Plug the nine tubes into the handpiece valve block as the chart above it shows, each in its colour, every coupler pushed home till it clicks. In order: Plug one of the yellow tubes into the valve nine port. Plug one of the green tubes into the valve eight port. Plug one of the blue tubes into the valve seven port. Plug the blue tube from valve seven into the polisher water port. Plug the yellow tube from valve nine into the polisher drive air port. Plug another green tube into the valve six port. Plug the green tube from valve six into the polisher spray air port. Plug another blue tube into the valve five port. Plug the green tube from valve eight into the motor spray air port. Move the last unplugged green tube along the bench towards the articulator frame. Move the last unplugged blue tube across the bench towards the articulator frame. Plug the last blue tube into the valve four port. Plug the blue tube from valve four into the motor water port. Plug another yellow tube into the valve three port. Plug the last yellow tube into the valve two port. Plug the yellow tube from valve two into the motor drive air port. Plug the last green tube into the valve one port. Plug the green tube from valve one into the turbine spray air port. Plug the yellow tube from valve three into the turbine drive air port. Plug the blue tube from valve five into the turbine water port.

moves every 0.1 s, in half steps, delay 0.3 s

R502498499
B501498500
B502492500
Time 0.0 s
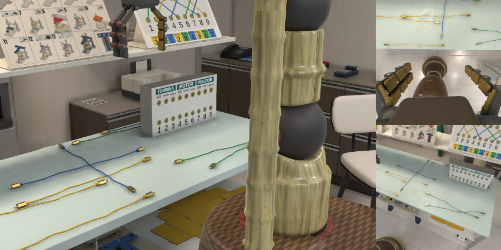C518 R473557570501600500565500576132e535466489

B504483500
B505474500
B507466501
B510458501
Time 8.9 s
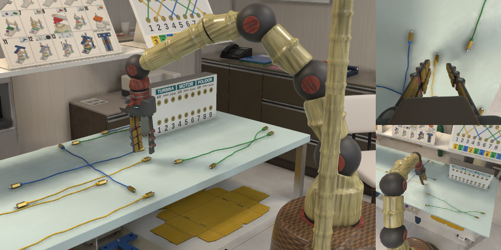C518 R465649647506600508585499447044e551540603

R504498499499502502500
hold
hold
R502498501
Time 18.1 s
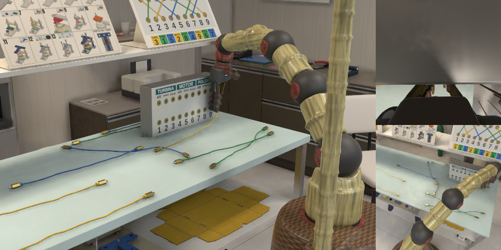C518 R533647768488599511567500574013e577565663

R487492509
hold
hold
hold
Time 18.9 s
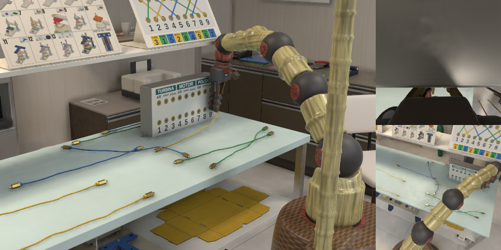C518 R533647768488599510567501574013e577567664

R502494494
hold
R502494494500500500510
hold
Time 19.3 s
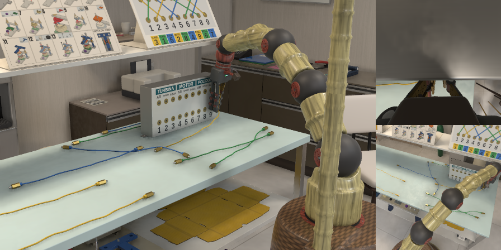C518 R533647768487598512567500574013e578564662

hold
hold
hold
hold
hold
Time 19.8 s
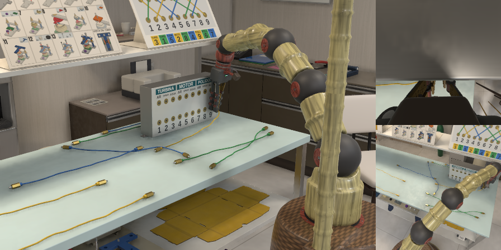C518 R533647768487598512567500574013e578563661

hold
R501496498
R501490496
R504482493
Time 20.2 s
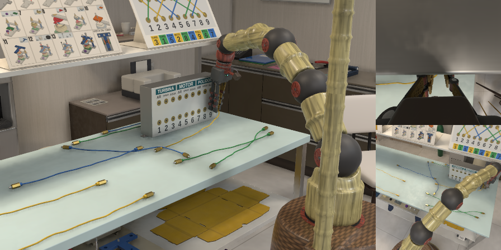C518 R533647768487598512567500574023e578563661

R512468487502502501500
R520458479500504500521
R531456471500510500500
R538466467498518499500
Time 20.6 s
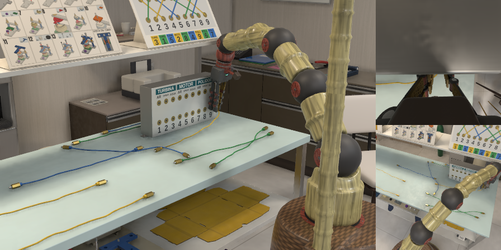C518 R533646768487598512567500574023e578563661

R543480464498528499500
R545492465499534498500
R545502467499538498500
R545504467497538497500
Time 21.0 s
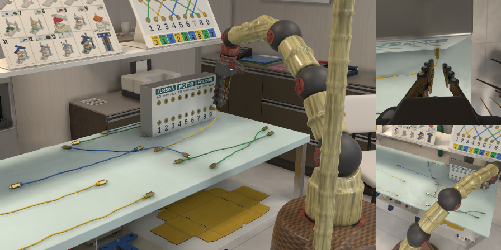C518 R539638763487598513572500569023e582555655

R545508467496540499500
R545508467496540499500
R545508467498540499500
R544508469499538498500
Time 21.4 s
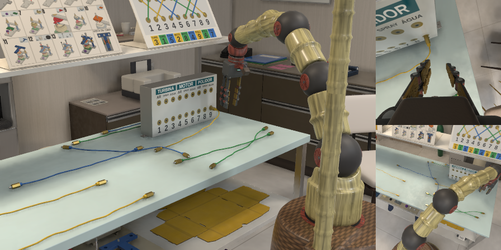C518 R549639755493599514589500545044e586546647

R544510469496538499500
R545512467496540499500
R544510469496540499500
R545508467498540499500
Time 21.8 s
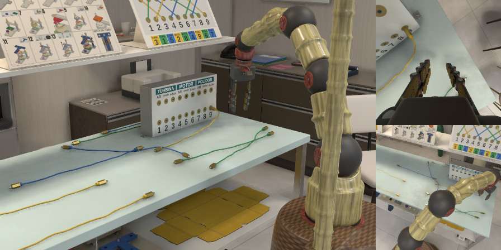C518 R558641749497599515598500518044e590543642

R545508467498540499500
R545508467498540499500
R542506468496540499500
R542510470496540501500
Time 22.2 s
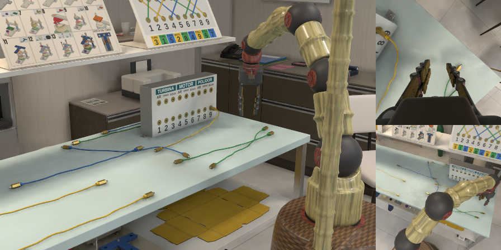C518 R566644744501599513600500493044e592540639

R536514475498538501500
R527518478498538501500
R516516486498536499500
R509518490498532499500
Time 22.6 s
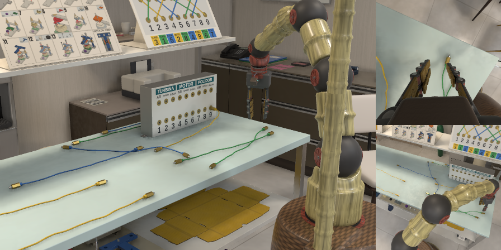C518 R576647737504599510592500462044e596538635

R504514495498524499500
R501508496500514500500
R501502498500506500500
hold
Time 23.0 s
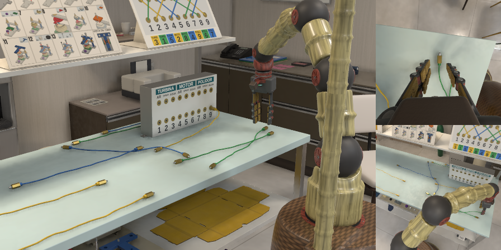C518 R579651735506600508582500442044e596538636

hold
hold
R501500496500500500480
R501506496502498501500
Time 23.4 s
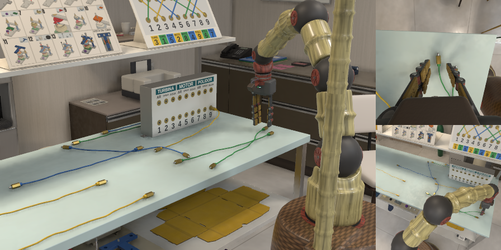C518 R579653735506600507578499437044e596539637

R503514497
R502518499
R502518499
R501516498
R501510496
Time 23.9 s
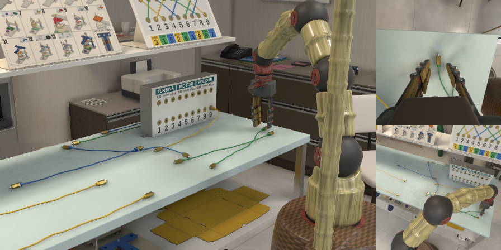C518 R580655735506600508578500438044e596540638

R499504498
R501504496
hold
R501504496500498500476
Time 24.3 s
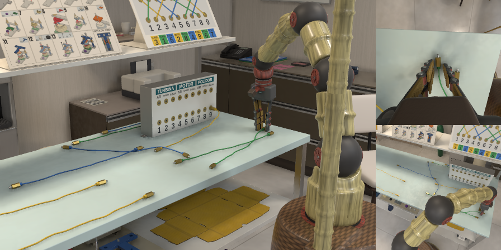C518 R580658735506600508578500438024e596541638

hold
hold
hold
hold
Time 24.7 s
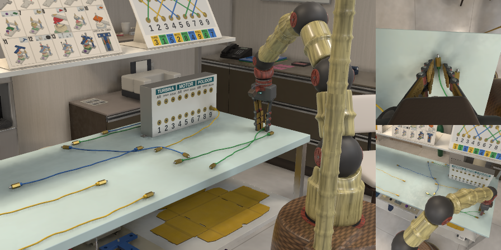C518 R580658735505600508579501438024e596541638

hold
hold
hold
hold
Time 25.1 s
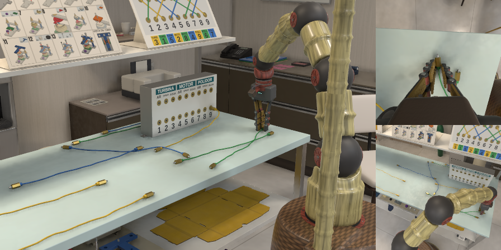C518 R579658735505600508579501438014e596541638

hold
hold
hold
R501492496
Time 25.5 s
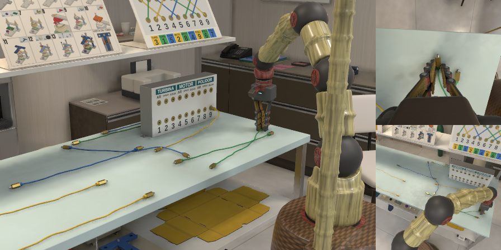C518 R579658735505600508579501438013e596541638

R499482496
R492468500500496500500
R485458500500490500500
R476456504501480498500
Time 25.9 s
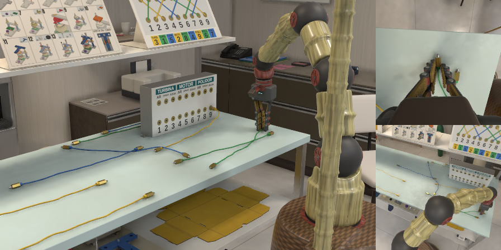C518 R580658735506600508579500438013e596540638

R468460510502470499500
R461466512502464499500
R458468515502460501500
R456470515502458501500
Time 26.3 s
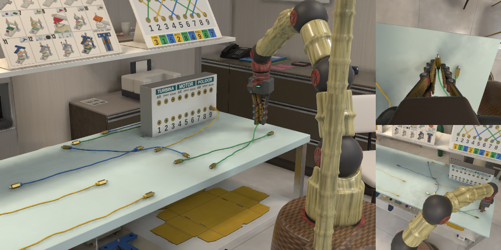C518 R575650736505599509586500449013e594539636

R454474514502458501500
R452478516504460499500
R451482518504460499500
R451486518504460501500
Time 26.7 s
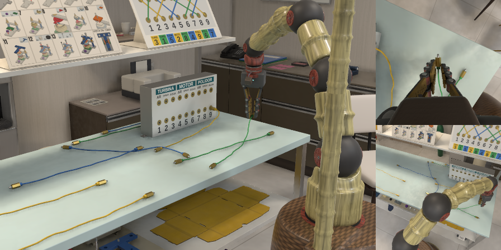C518 R566645740502599511597500476013e592539637

R450488517502458501500
R450488517502458501500
R450488517504460501500
R450488517504460501500
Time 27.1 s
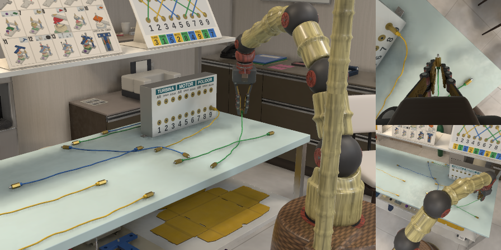C518 R556642744499599513600500505013e588541640

R450488515504460501500
R450492515503458503500
R451496518503458503500
R457504519503460503500
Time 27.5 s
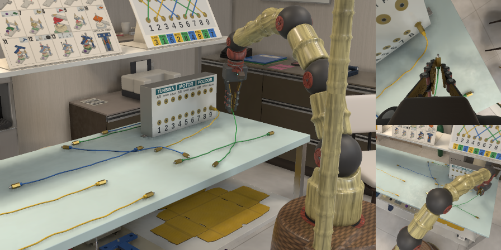C518 R545640748495599514594500534013e584544643

R462512518501460502500
R467520520502462501500
R471524521504466501500
R474522520503476503500
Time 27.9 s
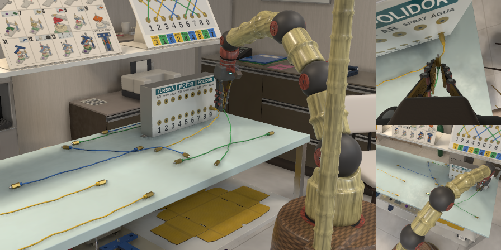C518 R537641752490599513582501557013e582548647

R479514517501484502500
R484504512
R490500507
R495496503502500501500
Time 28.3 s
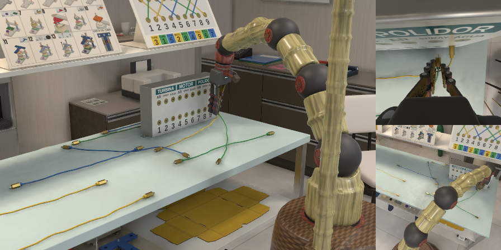C518 R531647757486598512568501573013e579554652

hold
hold
R498494499
R493496502
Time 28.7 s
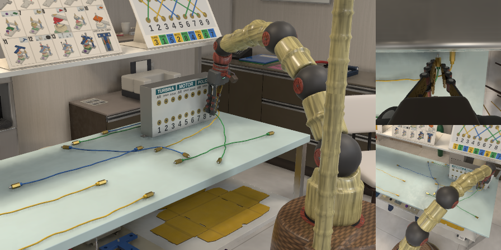C518 R529647759486598512567501574013e577557655

R491496504502500499500
R492496506
R493488504
R493480504
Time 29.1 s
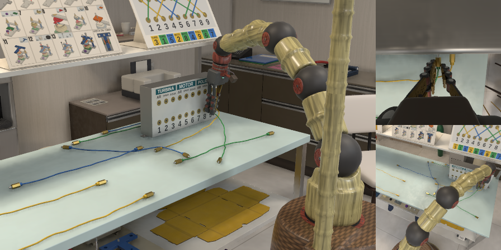C518 R528647759486598512567501574013e577557655

R492480506
R490484507
R490488507
R489492509
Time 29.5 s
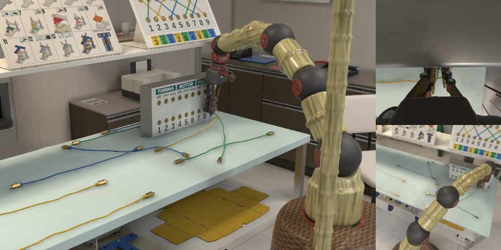C518 R527647760488599511567500574013e576559656

hold
R490494507
hold
R492496506
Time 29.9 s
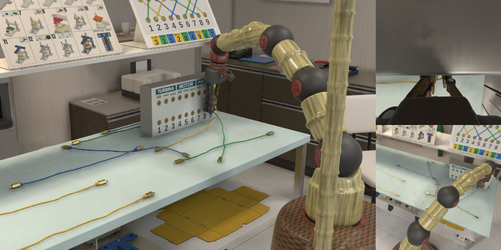C518 R526646761488599511567500574013e575560658

R490494507
hold
R487492509503500503500
hold
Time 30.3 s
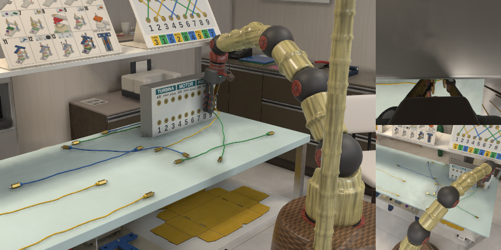C518 R526647761488599511567500574013e575561658

hold
R495494503
R502494494
R504494493
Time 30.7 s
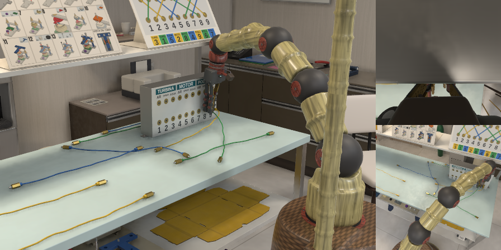C518 R526647761488599510567500575013e574562659

hold
hold
R502492494500498500510
hold
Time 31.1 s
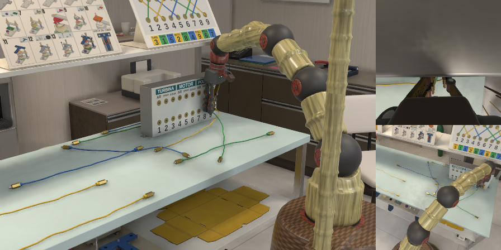C518 R526647761487598512567500574013e576559657

hold
hold
hold
R501498498
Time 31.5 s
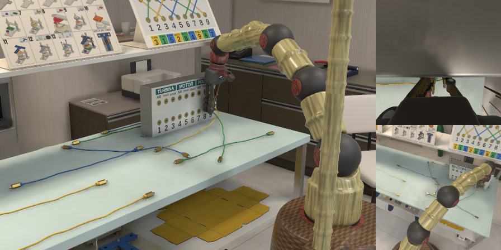C518 R526647761487598512566500575016e576559656

hold
R501490496
R504482493
R511468484
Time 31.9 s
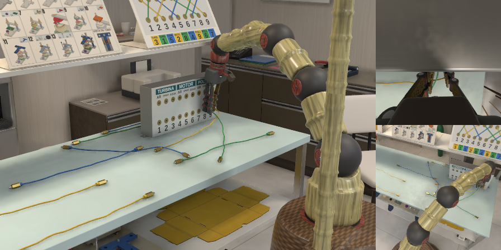C518 R526646761487598512566500575023e576559656

R517458478500498500521
R515454467500490500500
R509464459500480500500
R498480454500472500500
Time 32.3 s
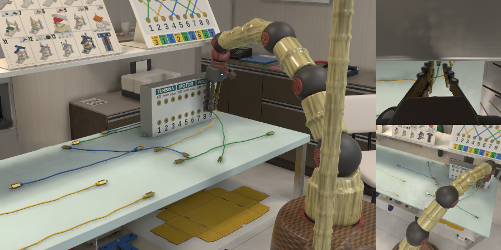C518 R528643759487598512566500575023e577557655

R489492451498466499500
R485498450499460498500
R483498450499460498500
R483500450501460498500
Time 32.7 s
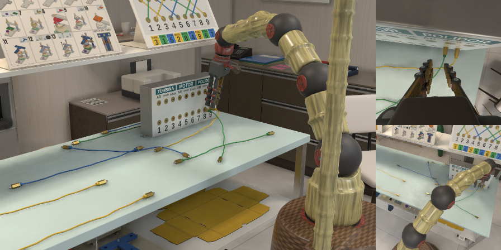C518 R529637751485598510554500584034e579550649

R483500450500460500500
R483500450498460499500
R485500450498460499500
R485500450501460498500
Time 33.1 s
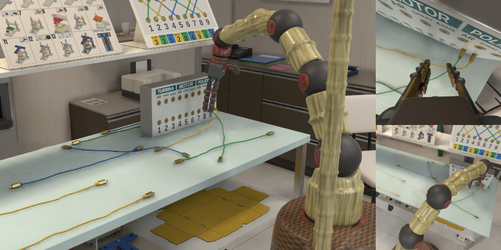C518 R525638740484599505524499597044e579546643

R483500450501460498500
R483500450501460498500
R483504450498460499500
R484502452498460499500
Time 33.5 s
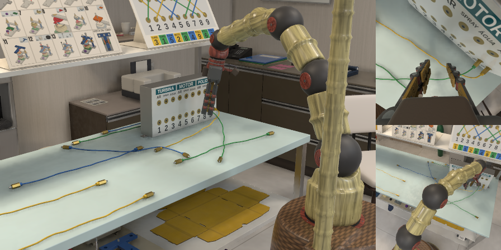C518 R521638730484599500496499600044e578543639

R482502451501460498500
R483504450501460498500
R485502450500460500500
R485504450500458500500
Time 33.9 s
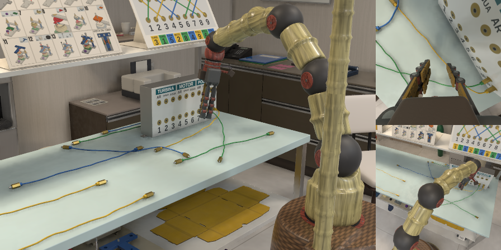C518 R518640721485599495467500595044e577542635

R485504450501460498500
R483502450501460498500
R483502450500460500500
R484504452500460500500
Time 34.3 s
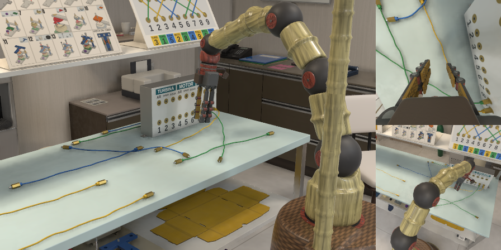C518 R514641711488599492441499581044e576540631

R484504452500460500500
R484504452501460498500
R484504452501460498500
R484502452500460500500
